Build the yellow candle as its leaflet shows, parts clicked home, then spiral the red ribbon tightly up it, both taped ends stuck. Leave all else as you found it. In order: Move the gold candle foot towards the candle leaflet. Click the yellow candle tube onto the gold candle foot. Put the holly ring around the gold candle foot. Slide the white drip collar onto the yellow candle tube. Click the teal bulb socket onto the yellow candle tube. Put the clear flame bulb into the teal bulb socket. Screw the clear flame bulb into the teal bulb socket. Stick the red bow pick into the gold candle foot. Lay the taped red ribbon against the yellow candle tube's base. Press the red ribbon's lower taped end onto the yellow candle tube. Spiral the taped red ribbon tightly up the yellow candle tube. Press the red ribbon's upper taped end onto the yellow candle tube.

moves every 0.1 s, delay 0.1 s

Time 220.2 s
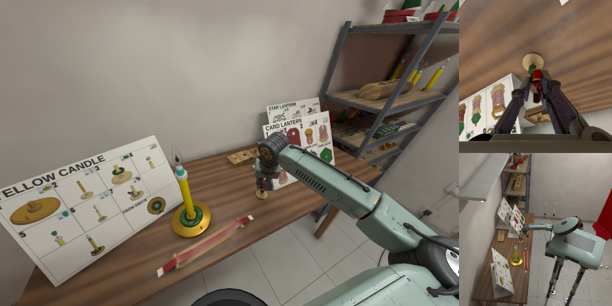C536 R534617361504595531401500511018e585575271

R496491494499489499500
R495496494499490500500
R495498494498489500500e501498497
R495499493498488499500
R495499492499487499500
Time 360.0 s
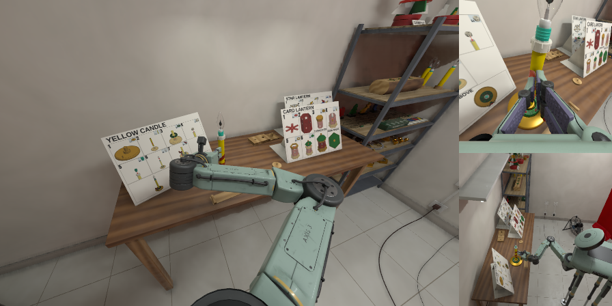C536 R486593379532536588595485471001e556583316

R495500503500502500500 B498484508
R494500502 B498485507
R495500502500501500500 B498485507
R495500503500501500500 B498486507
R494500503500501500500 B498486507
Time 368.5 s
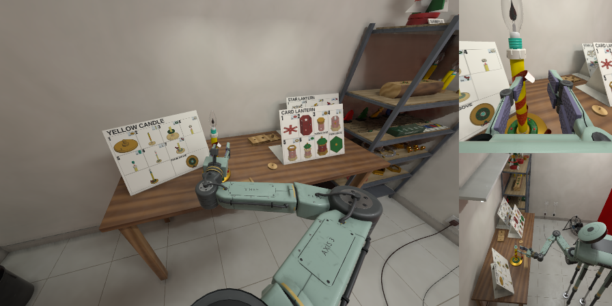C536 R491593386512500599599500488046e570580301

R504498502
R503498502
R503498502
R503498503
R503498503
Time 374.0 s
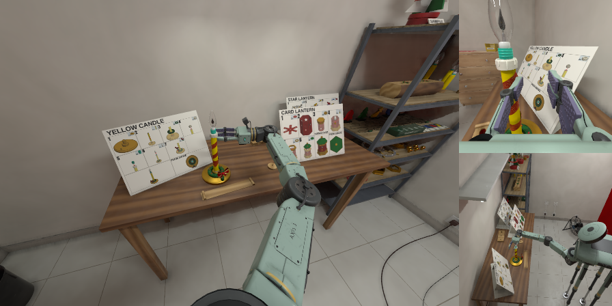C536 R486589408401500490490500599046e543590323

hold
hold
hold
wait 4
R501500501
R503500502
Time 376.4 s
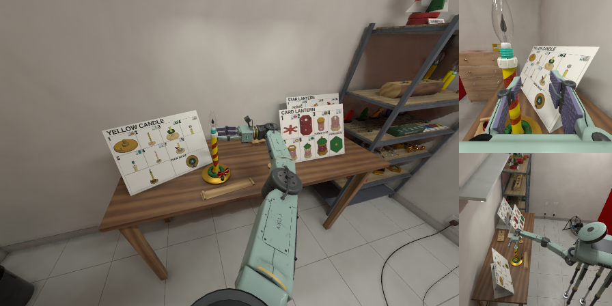C536 R491589409401500488488500599060e537588327

R516501493
R510502487
R503503480
R499502477e539508475
R498502481
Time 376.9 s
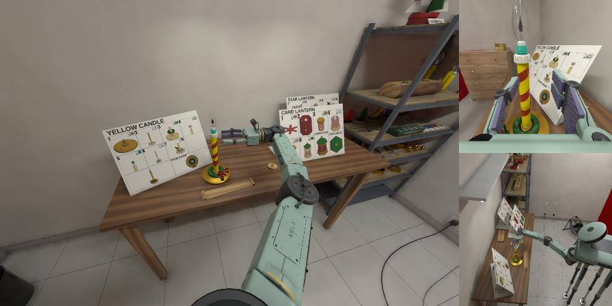C536 R495590401401500488488500599060e551591318

R498501487
R499501492
R500500496
R500500498
hold
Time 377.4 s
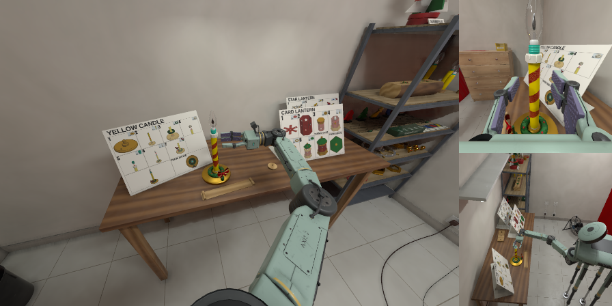C536 R494590397401500488488500599060e556593314

hold
hold
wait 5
R492501499500498498484
R484501498500496497500
R480501497500495497500
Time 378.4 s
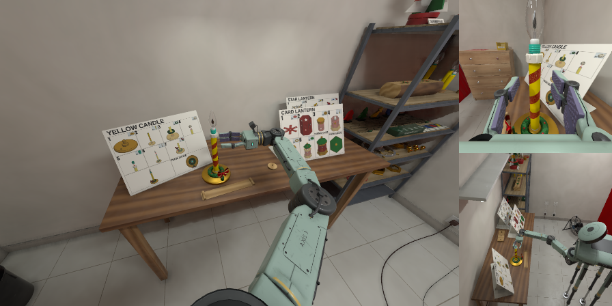C536 R491591397401502485485500599055e555592316

R481501497501495497500
R482501497501495497500
R484501498500496497500
R489500499500497498500
R494500499
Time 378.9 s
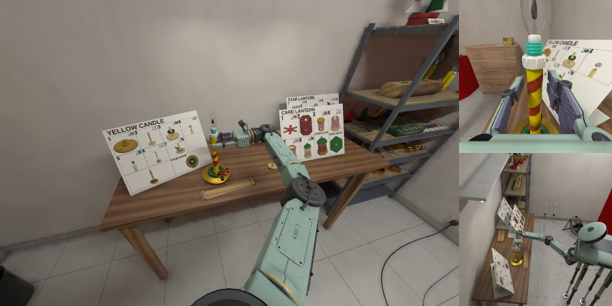C536 R482591395403507477477501597044e550590320

hold
hold
hold
R500500500500500500460
R500500500500500500460
R500500500500500500460
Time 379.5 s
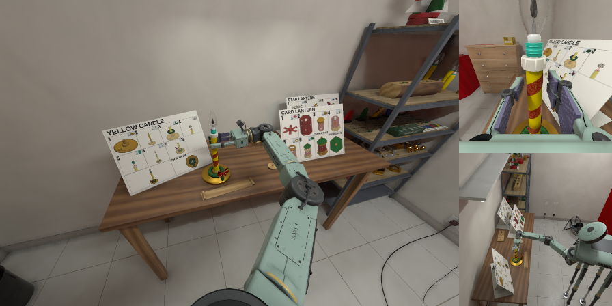C536 R482591395403507477477501597041e550590320

R500500500500500500463
hold
hold
hold
hold
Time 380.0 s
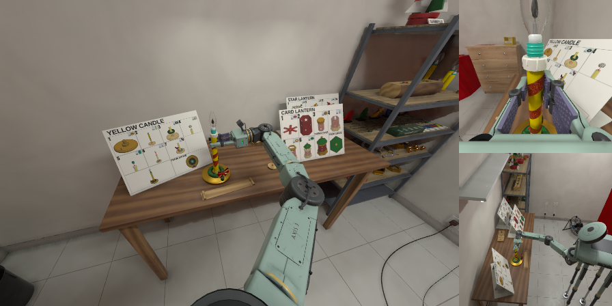C536 R482591395403507476477501597026e550590320

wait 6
R500500500500500500500
hold
hold
hold
R500500500500500500515
hold
hold
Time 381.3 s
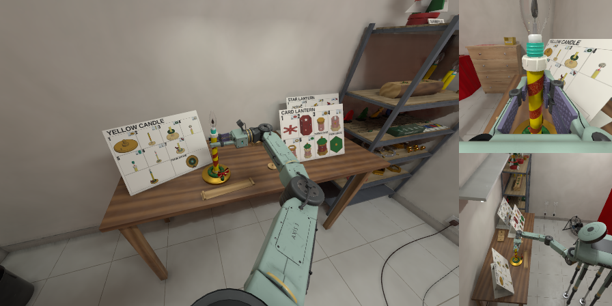C536 R482591395403507476476501597029e550590319

hold
hold
hold
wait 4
R500503501501500499500
R499508501502500496500
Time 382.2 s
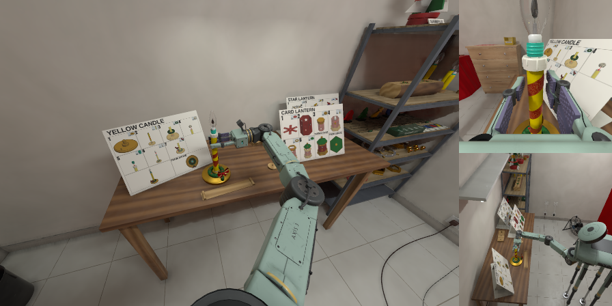C536 R482591395403508476476501597040e550590320

R499515501503500491500
R500523500504499487500
R500528499504499484500
R500529499504499485500
R501528500504499486500
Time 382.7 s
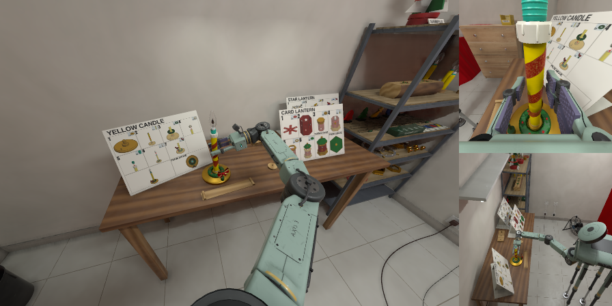C536 R482604395408531476475500597040e550586320

R501528500503500488500
R500527500502500490500
R500527500502500492500
R500524500502500494500e501499499
R500517500501500496500
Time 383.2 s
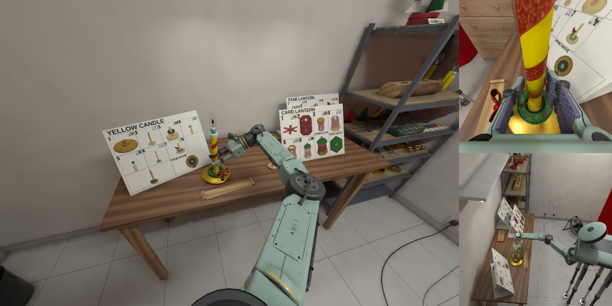C536 R482618395415547478475500597040e550586320

R500510500501500497500
R500506500
R500503500500500499500
hold
hold
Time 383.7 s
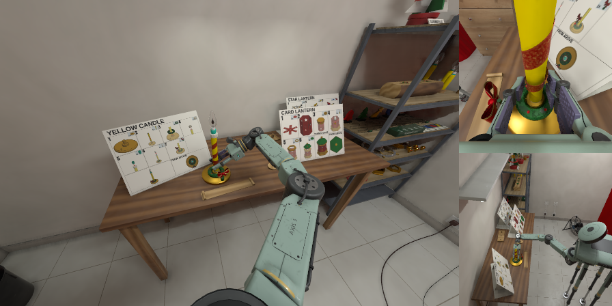C536 R482622395416550478475501597040e550586320

R500500500500500500460
hold
hold
hold
hold
hold
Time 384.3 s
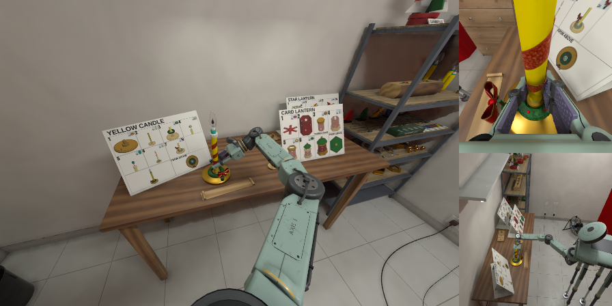C536 R482622395416550478475501597026e550586320

hold
hold
hold
hold
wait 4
R500499500500500500515
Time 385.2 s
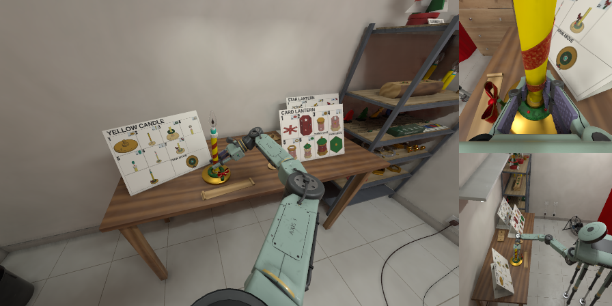C536 R482622395416550478475501597026e550586320

R500499500500500500514
R500500500
hold
hold
hold
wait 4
